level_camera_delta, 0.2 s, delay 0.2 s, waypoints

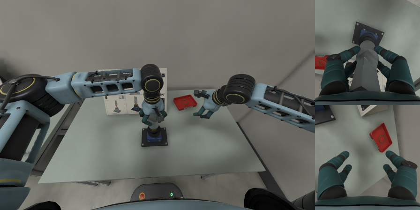R 216 401 340, -11 88 46, 30 -41 86, 80, tips 18 -48 131, 19 48 131, -19 48 131, -19 -48 131. L -19 409 270, 0 100 0, -93 0 -37, 28, tips 20 22 130, 19 -23 130, -19 -23 130, -19 23 130. Base. Camera 607, 0 75 66, 100 0 0

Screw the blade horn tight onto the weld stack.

R500500500500500500501t500500501m500501500r500500500 L501499500500570500485t499476489i500538480m500538480r500463481 B500500500
